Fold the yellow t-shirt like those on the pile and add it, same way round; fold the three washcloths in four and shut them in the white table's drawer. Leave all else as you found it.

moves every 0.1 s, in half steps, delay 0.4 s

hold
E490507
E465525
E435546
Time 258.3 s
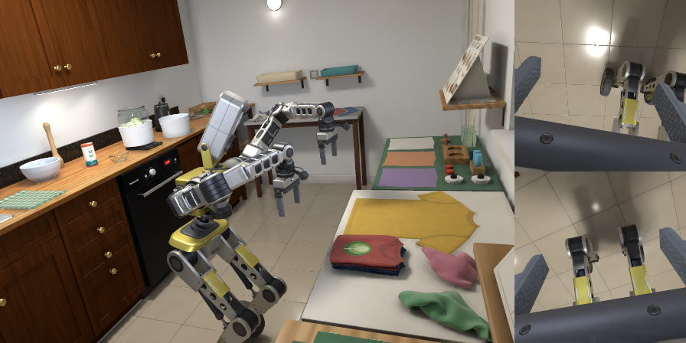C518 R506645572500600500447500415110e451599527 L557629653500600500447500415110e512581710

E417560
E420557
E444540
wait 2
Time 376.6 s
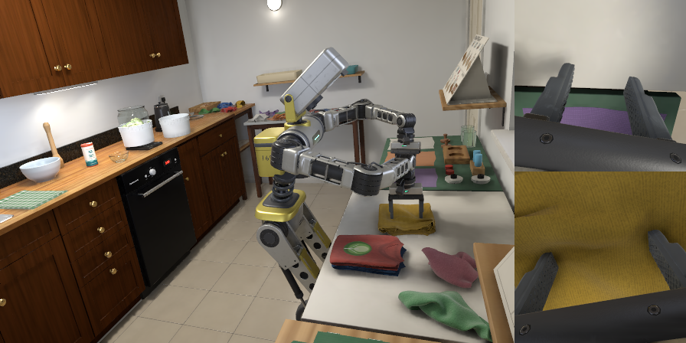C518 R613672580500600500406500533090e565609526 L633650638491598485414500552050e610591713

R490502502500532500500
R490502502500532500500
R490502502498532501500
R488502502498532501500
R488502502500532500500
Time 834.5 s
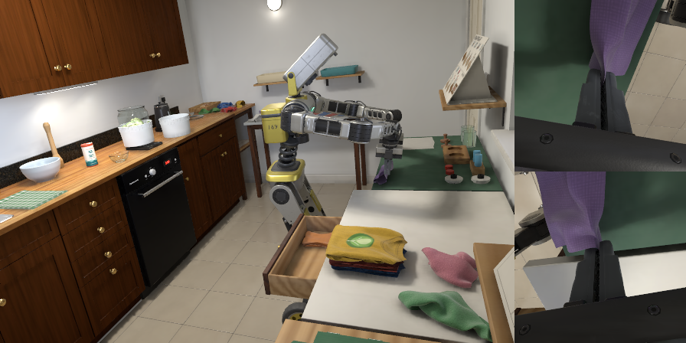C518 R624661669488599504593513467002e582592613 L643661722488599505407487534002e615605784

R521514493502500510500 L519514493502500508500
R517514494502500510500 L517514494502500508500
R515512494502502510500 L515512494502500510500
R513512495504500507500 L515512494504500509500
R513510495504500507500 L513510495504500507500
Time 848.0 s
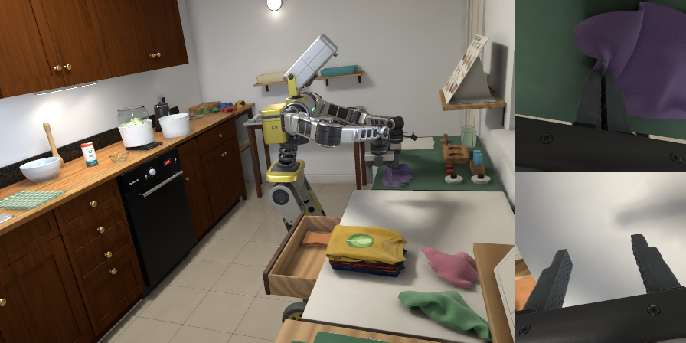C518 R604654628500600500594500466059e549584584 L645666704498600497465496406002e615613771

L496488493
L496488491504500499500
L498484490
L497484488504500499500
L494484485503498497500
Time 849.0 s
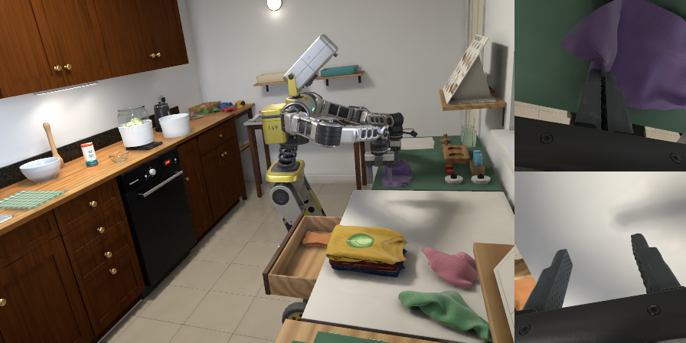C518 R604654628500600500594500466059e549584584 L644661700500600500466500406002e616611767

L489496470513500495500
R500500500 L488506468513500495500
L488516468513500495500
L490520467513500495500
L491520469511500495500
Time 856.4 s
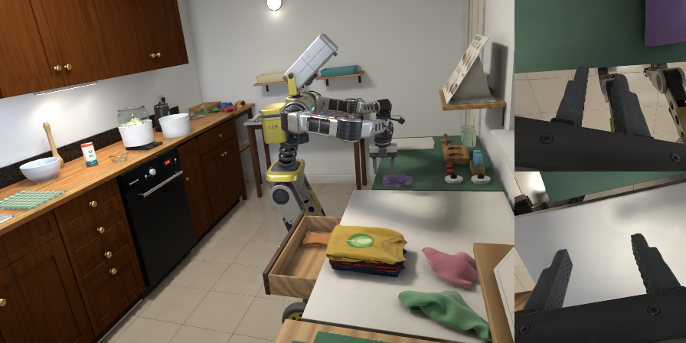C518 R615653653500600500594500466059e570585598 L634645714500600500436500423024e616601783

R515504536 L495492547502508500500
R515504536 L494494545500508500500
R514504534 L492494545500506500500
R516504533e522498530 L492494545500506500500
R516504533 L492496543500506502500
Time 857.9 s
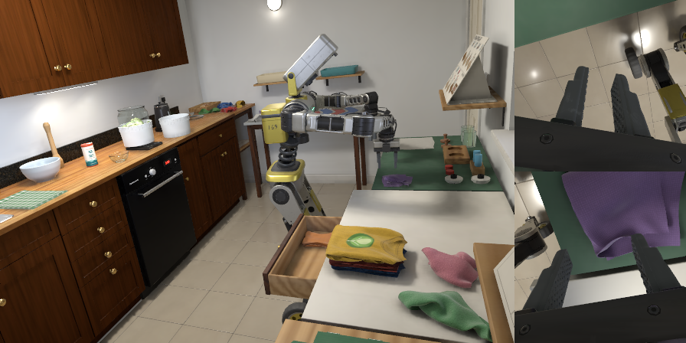C518 R627656679500600500594500466059e587589619 L629640748500600500423500436024e600595813

R496518509499488496500
R495530514499482494500
R495540514498480492500
R498550509497484495500
R501552504500492498500
R500546500
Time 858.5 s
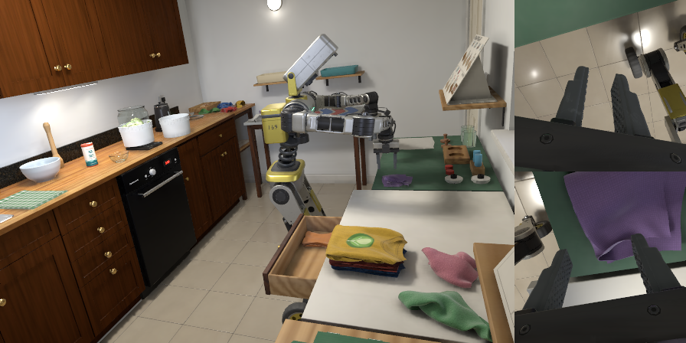C518 R626658680501600500595499470059e587589620 L629640748500600500423500436024e600595813

R500534500
R500518500
hold
hold
R500500500
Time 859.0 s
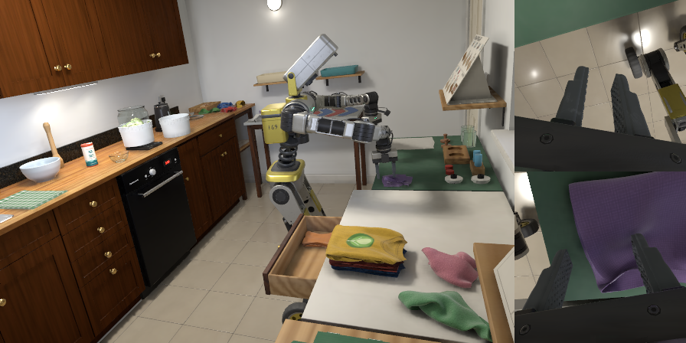C518 R626670681505600499598495481059e587596622 L629640748500600500423500436024e600595813

hold
R500504500
R500508500
R500510500
R500508500
R502508500
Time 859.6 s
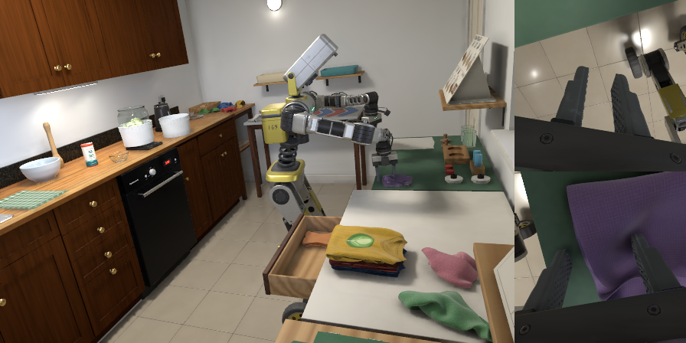C518 R626673682505600499598495481059e587597623 L629640748500600500423500436024e600595813

R502508500
hold
hold
hold
hold
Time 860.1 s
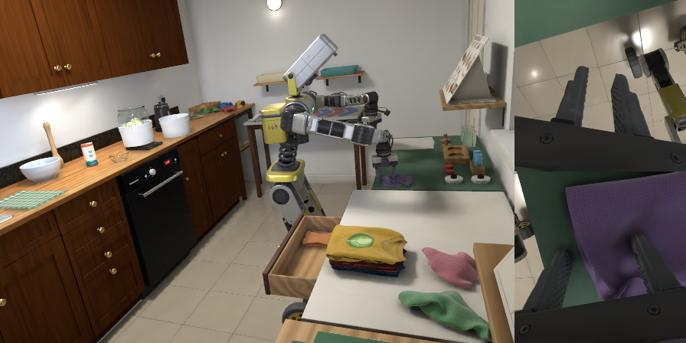C518 R626675682504600499598496481060e587598623 L629640748500600500423500436024e600595813

hold
R502508500500500498496
R504508499
R506508499499500496491
R510506498
R512506497499500496486
R514506497
R512506497499502494494
R512506497
R510508498499500494495
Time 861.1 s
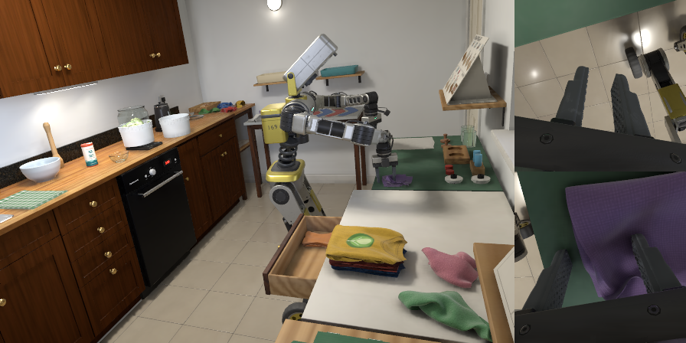C518 R626675682504600499598496481060e587598624 L629640748500600500423500436024e600595813

R512506497
R511506495499502494495
R513506495501502494500
R511506495501500494494
R514506497498500492500
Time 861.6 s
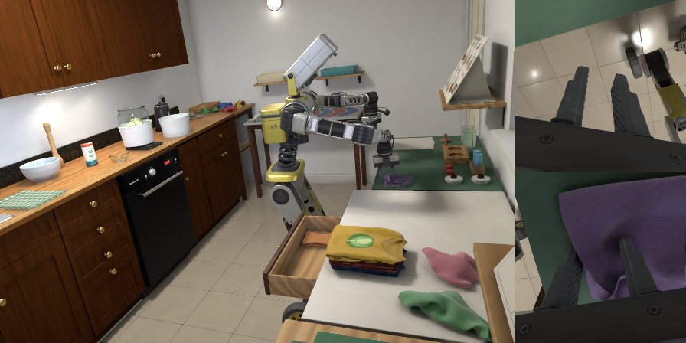C518 R627675681506600498598494481037e587598624 L629640748500600500423500436024e600595813

R512506497498502492495
R514504497498502490500
R511506495498500492494
R513506495
R511506495499500496495
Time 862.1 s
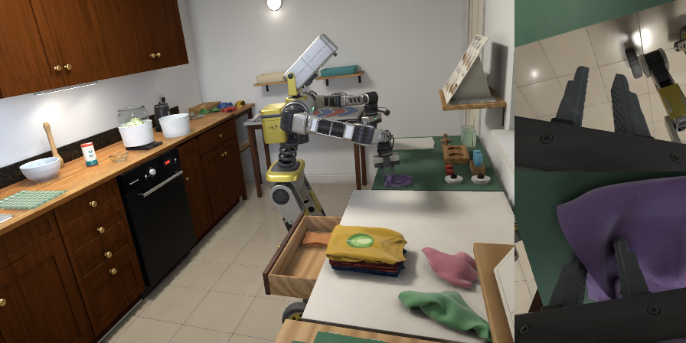C518 R629674681509600498598491481028e587598624 L629640748500600500423500436024e600595813

R511506495
R512506497500502498493
R514504497500502498493
R510504498
R508504498500500498495
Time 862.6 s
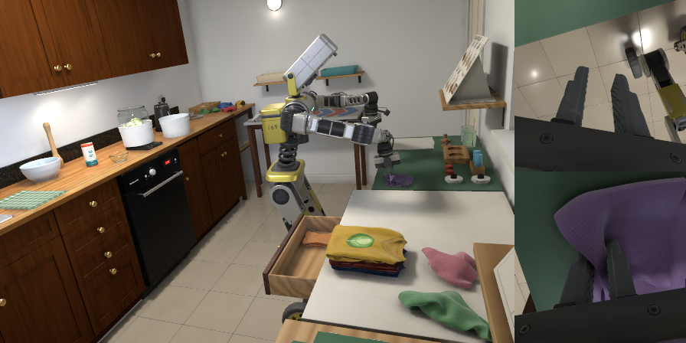C518 R630674681512599497597487481014e587598624 L629640748500600500423500436024e600595813

hold
R502506500
hold
hold
R502502500500500502500
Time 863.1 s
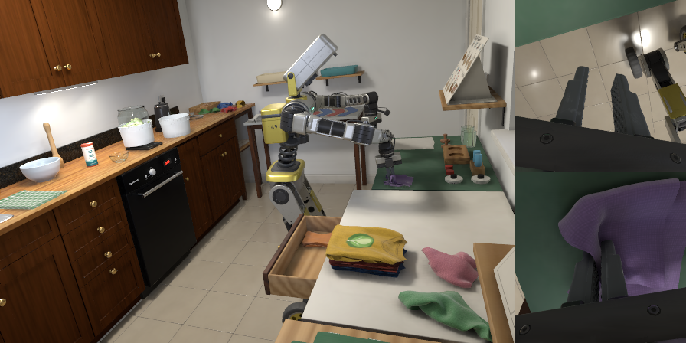C518 R632675680513599497597486481003e588598624 L629640748500600500423500436024e600595813

R502496500
R502490500503500503500
R502484500503502503500
R501480498501502504500
R501478498501502506500
R506474499501504506500
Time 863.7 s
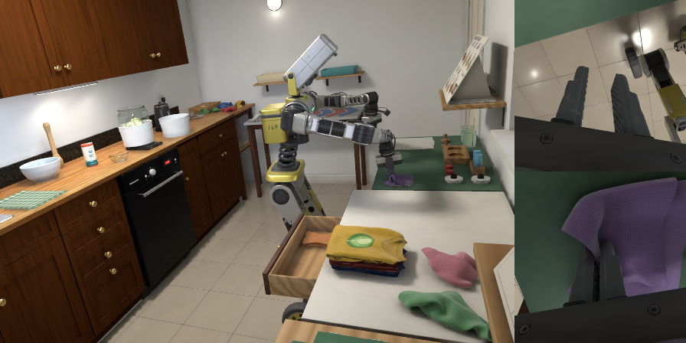C518 R633674680513599497597487481003e588598624 L629640748500600500423500436024e600595813

R508474498501504506500
R508476498501504506500
R510478498501504504500
R510480498501504504500
R508484498501502504500
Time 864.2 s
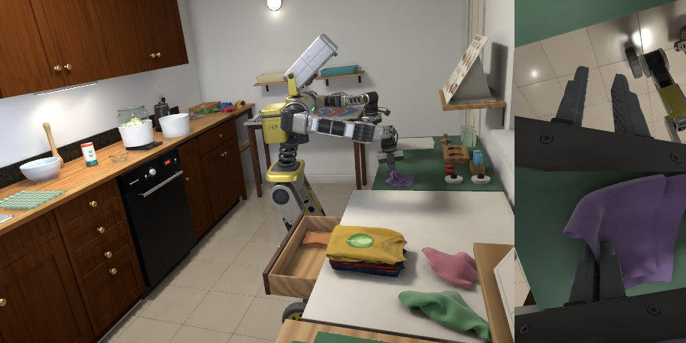C518 R633669680509600499597491478003e588596624 L629640748500600500423500436024e600595813

R506488499501502504500
R508490498
hold
hold
hold
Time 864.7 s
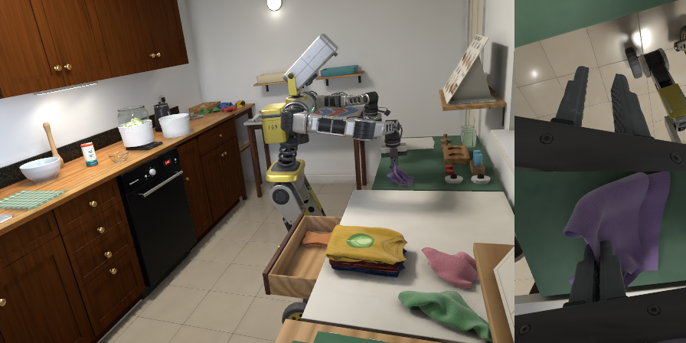C518 R636663679504600500597496475003e589593625 L629640748500600500423500436024e600595813

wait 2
R504490499500502502500
R507480496
R511472495500502502500
R511470493500504502500
R508464492499506502500
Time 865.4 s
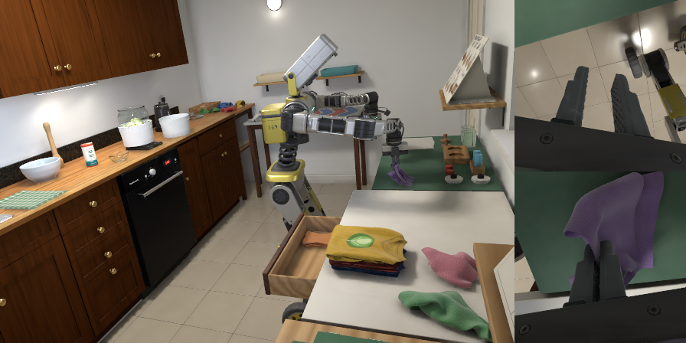C518 R637662679503600500597497474003e589593625 L629640748500600500423500436024e600595813

R508460490499508504500e502476500
R504460489501512504500e501474496
R497460488500518502500
R490462484500524500500
R487464479500526500500
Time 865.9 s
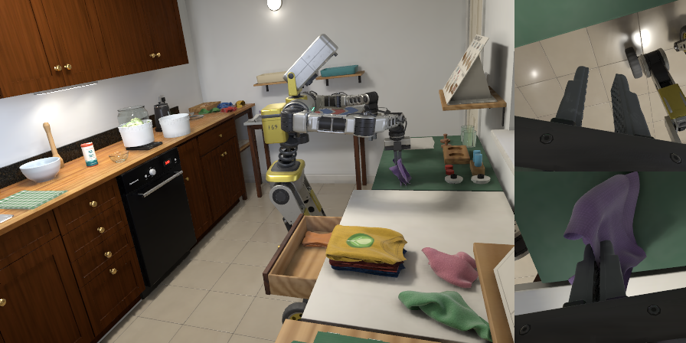C518 R639654677502600500596498471003e589589625 L629640748500600500423500436024e600595813

R484468477500524500500
R482472478500522500500
R481480480500518502500
R479486482500514502500
R482490486500512500500
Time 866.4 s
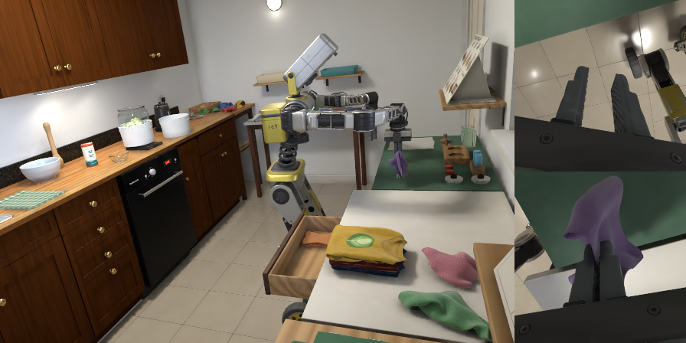C518 R638643673500600500589500454003e588584621 L629640748500600500423500436024e600595813

R487492489500510500500
R492494494500506500500
hold
hold
hold
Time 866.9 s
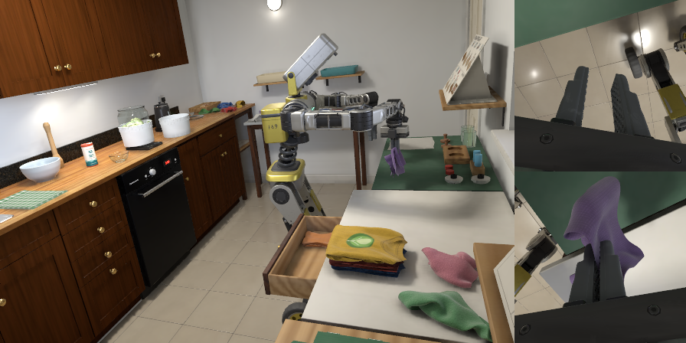C518 R633638669500600500581500442003e584581614 L629640748500600500423500436024e600595813

hold
B500500497
B500500487
B500500474
R499500496 L501500498 B500500460
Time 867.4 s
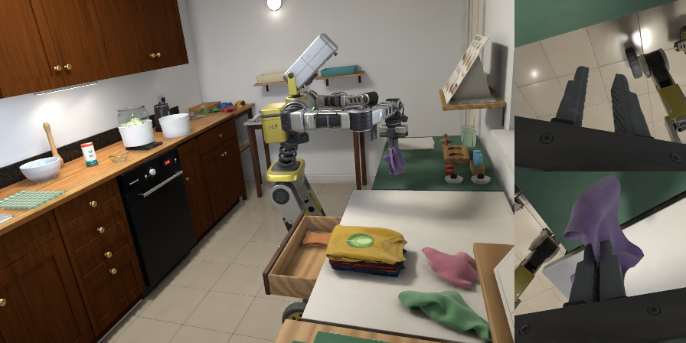C518 R631637667500600500579500439003e584581613 L629640748500600500423500436024e600595813

R499500496500502500500 B500500448
L499500498 B500500439
B500500433
L499500498500502500500 B500500428
B500500426
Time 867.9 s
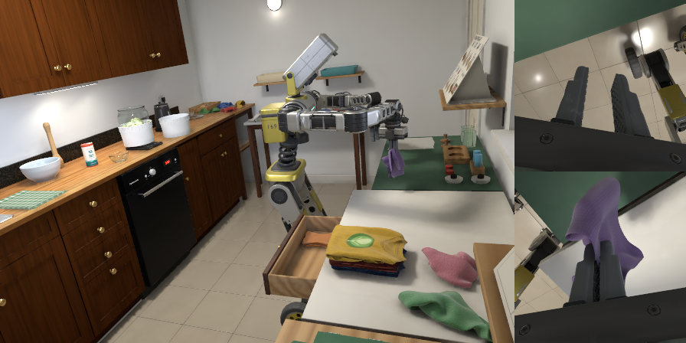C518 R628637660500600500574500433003e577581609 L632640740500600500419500441024e607595807

B500500427
B500500432
R500500500 B500500438
B500500447
B500500458
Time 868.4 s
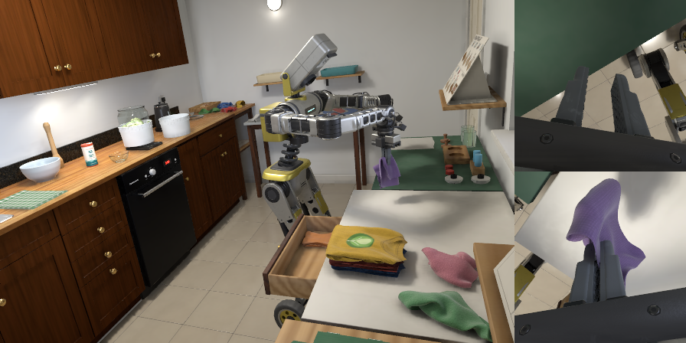C518 R611637634500600500554500416003e549581598 L636640711500600500406500465024e629595782

L501500501 B500500471
R501500501 B500500485
R503500503 L502500504500498500500
hold
hold
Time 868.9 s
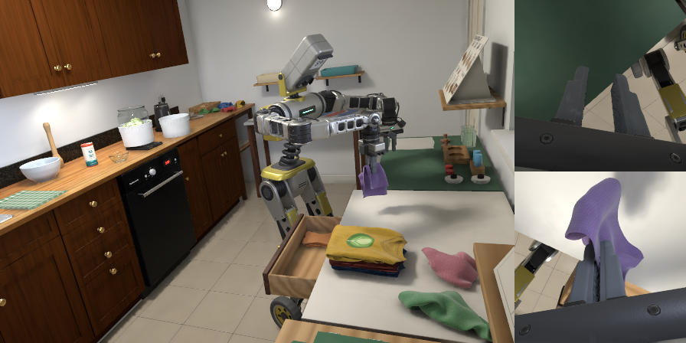C518 R593637616500600500534500406003e523581595 L633640686500600500401500486024e642595757

hold
hold
R491498495500502500500
R480496489500504500500
R474496487500504500500
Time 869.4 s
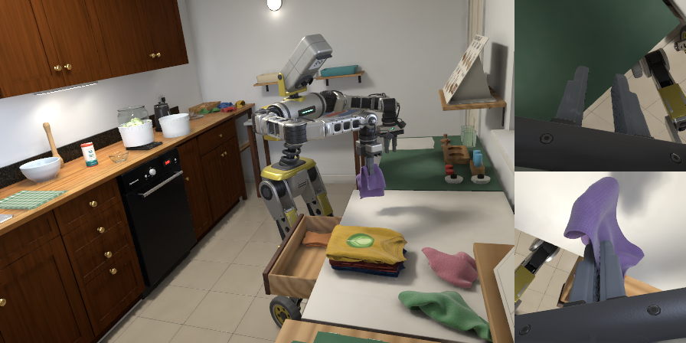C518 R590638615500600500532500405003e521581596 L632640684500600500401500488024e643595754

R476498488500504500500
R476498485500504500500
R474496484500504500500
R471496484501504501500
R470496482501506501500
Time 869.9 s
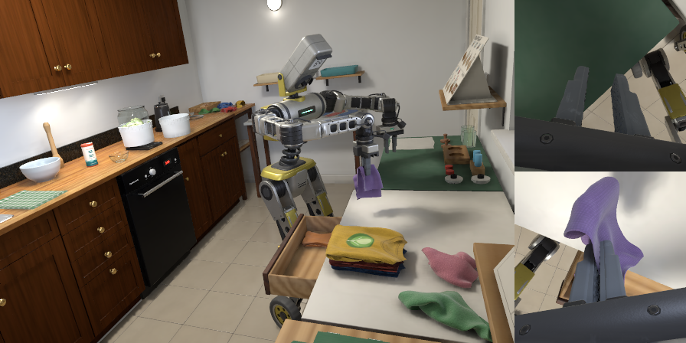C518 R586637613500600500530500405003e517581594 L632640684500600500401500488024e643595754

R468498481500506500500
R465498478500506500500
R464498477500506500500
R463496476500506500500
R460496473499508501500
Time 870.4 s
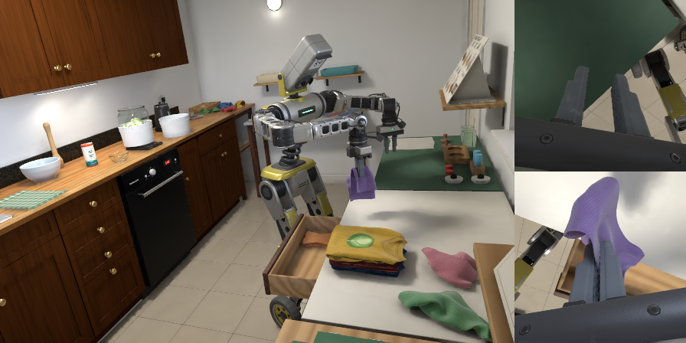C518 R579636608500600500525500403003e509581591 L632640684500600500401500488024e643595754

R457498470499508501500e456494494
R457498467500508500500e452494496
R455498466501508501500e448498497
R452500463501508501500e446500499
R449500460500510500500e446498501
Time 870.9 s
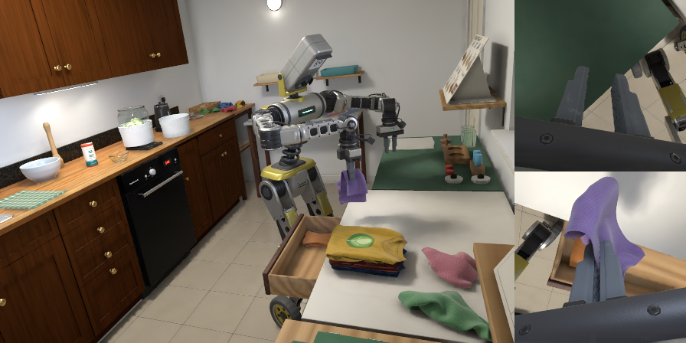C518 R568635602500600500519500402003e498581589 L632640684500600500401500488024e643595754

R448500459500510500500e445498503
R448500456500512500500
R445502453500514500500
R445504451499514501500
R443504449499514501500
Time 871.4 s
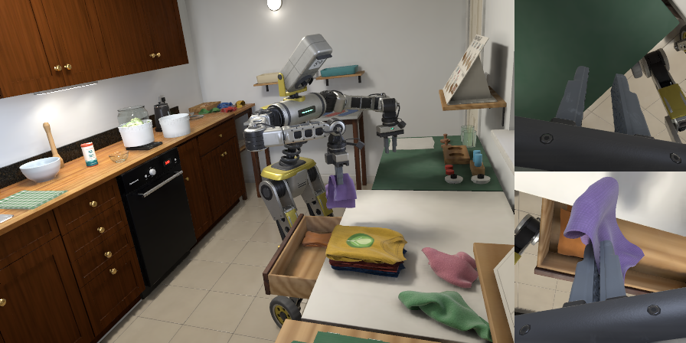C518 R555635592500600500511500401003e484580589 L632640684500600500401500488024e643595754

R443506446500516500500
R442508445500516500500
R442510445500516500500
R446510443499516501500
R449512443499516501500
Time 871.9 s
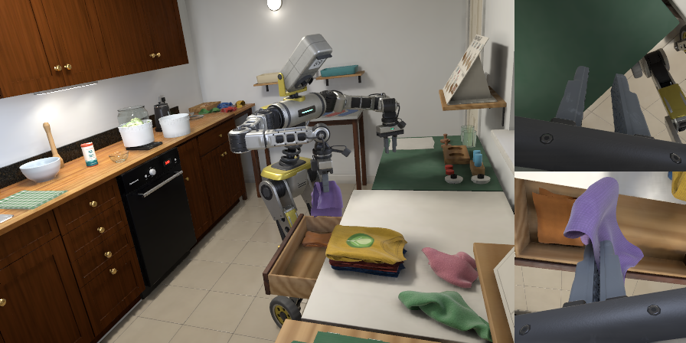C518 R540636579500600500499500400003e470580592 L632640684500600500401500488024e643594754

R453514445500516500500
R457514446500514500500
R462514447500514500500e493496502
R466516446500514500500
R469520443497512500500
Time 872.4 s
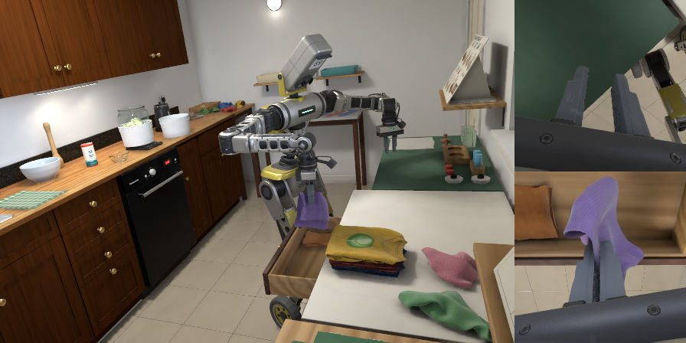C518 R524639564500600500484500401003e460581595 L632640684500600500401500488024e643594754

R470528444499508501500
R472532448500508500500
R476534453499508499500
R480536460497506500500
R485538466499506501500
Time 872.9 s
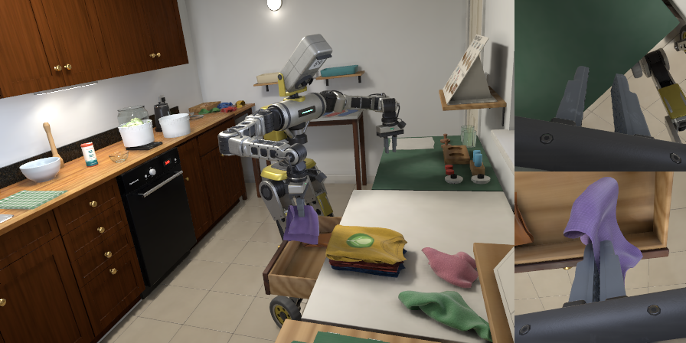C518 R514644549500600500472500404003e460582596 L632640684500600500401500488024e643595754

R491538478500506500500
R494536486
R495538490
R498540493
R500538494
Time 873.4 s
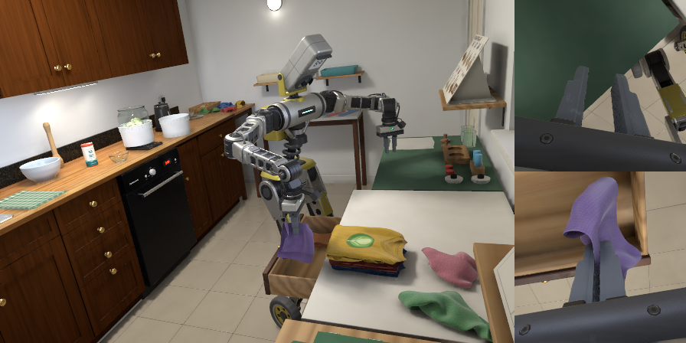C518 R509654538500600500466500406003e465585594 L632640684500600500401500488024e643595754

R498536496
R498532496
R498530493
R495526490
R497524489
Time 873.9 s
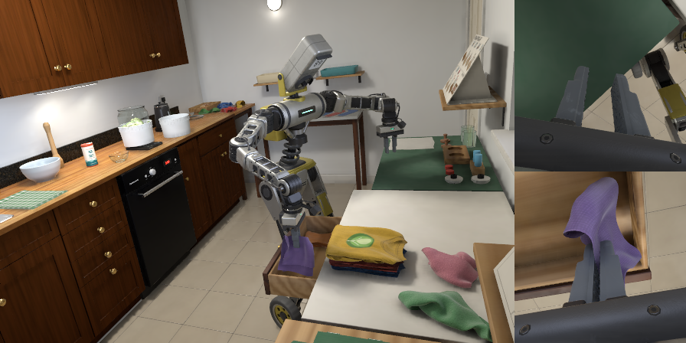C518 R508664535500600500465500406003e468589593 L632640684500600500401500488024e643595754

R495522487
R495522487
hold
R499504499
hold
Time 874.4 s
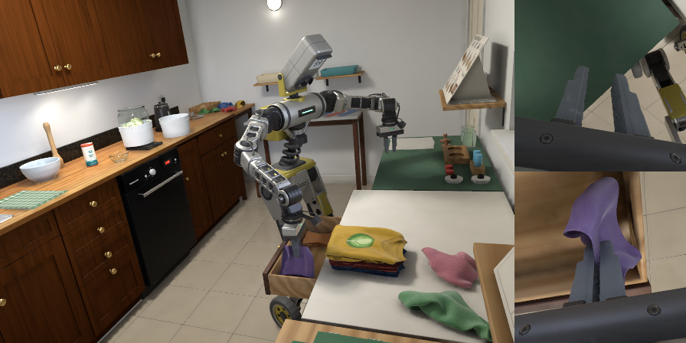C518 R507672533500600500465500406003e472593592 L632640684500600500401500488024e643595754

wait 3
R501500499
hold
R503500500
hold
hold
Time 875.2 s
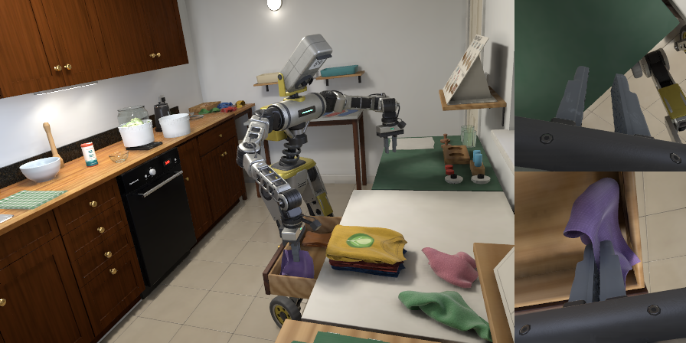C518 R506674532500600500465500406003e475595592 L632640684500600500401500488024e643595754

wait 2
R498500496
R496502493
R496502493
R497502492
R497502492
R497504492
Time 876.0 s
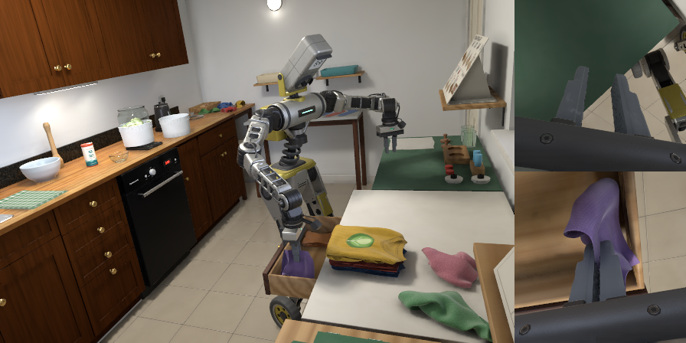C518 R507674531500600500465500406003e476595592 L632640684500600500401500488024e643595754

R497504494
R498506496
R499506499497502500500
R501508501496502502500
R502512504496500502500e494492500
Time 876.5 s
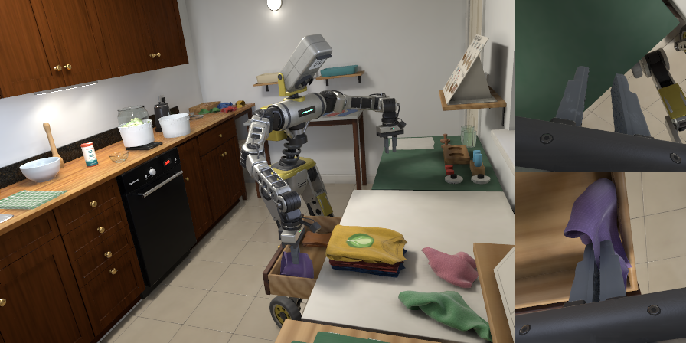C518 R505675529500600500465500406003e478596592 L632640684500600500401500488024e643595754

R503514508494500503500e489494500
R502514510492500503500e480496501
R502516513492500503500
R506514514487500505500
R506516517483500506500
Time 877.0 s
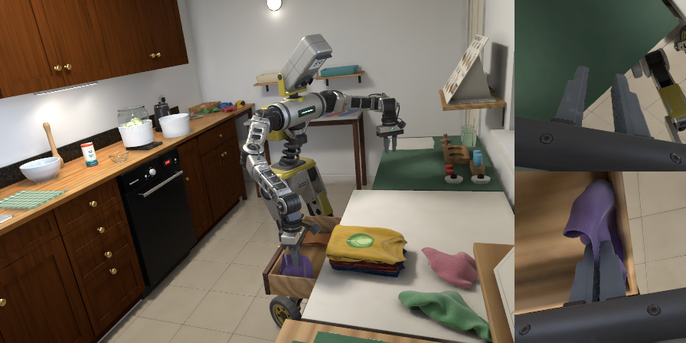C518 R506677529499600498465498406003e478596592 L632640684500600500401500488024e643594754

R508518518480500506500
R506518520482500508500
R508518521482500508500
R508518521480500506500
R506518520480500506500
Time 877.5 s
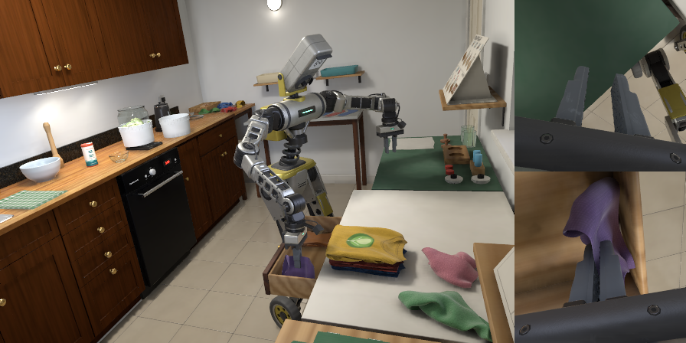C518 R507681532495599489465488407003e472595593 L632640684500600500401500488024e643595754

R506518520480500506500
R508518518479500508500
R508516518479500508500
R506514517482502508500
R505514515483502506500
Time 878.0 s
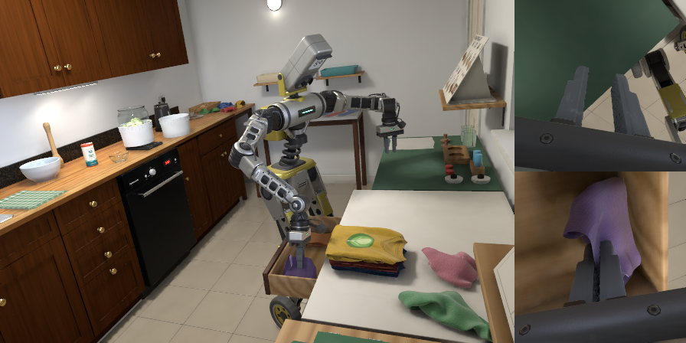C518 R509686538488594469467467411003e469595594 L632640684500600500401500488024e643595754

R505512513485500505500
R503510511486500506500
R505510513487500505500
R505510510489500503500
R503508508489500503500
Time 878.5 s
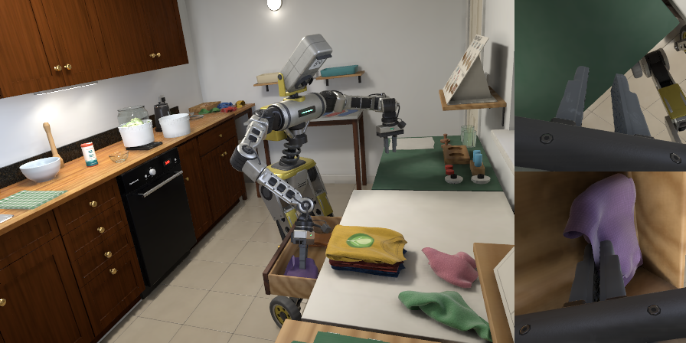C518 R511690543482586453469450419003e470598594 L632640684500600500401500488024e643595754

R503506508490500505500
R503506508492500503500
R503506506493500502500
R502506504494500503500
R500504506494500503500
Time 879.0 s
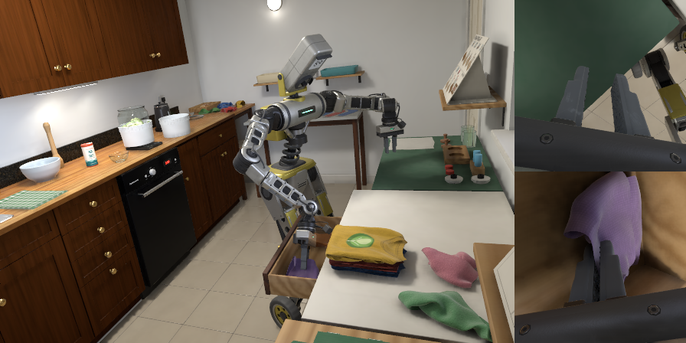C518 R512693546479579443472439426003e472601594 L632640684500600500401500488024e643595754

R500502503496500502500
hold
R500500500
hold
hold
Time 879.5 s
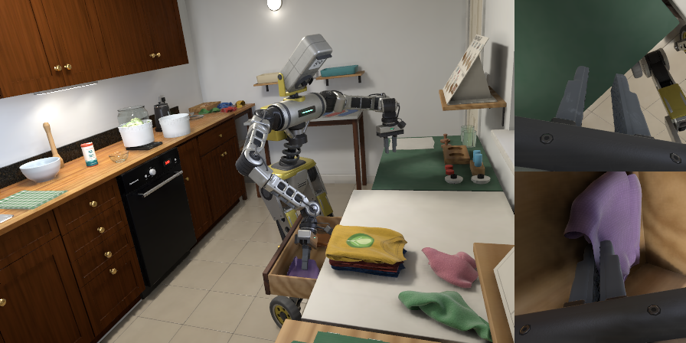C518 R512694547477575438474434430003e474603595 L632640684500600500401500488024e643595754

hold
R500498500500500500510
R500498500503498500500
hold
R500498500
R501498501501500499511
R500498503504500498500
